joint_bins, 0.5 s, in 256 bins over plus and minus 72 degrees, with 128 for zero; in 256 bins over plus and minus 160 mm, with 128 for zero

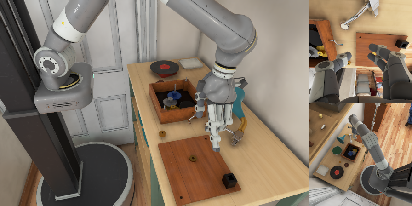R joints 14 36 -27 83 -12 82 24, 549 -328 113, -12 -1 -99, 3 -100 1, 48, tips 0 -39 176, 30 31 178, 0 32 178, -30 125 157. Torso joints 697. Base. Camera 282 -742 550, 17 77 -62, 98 -21 1

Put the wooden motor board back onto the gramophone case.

141 145 129 104 125 141 116 74 128 130 128 128 129 128 128 129 128 128 130 127 128 128 128 128
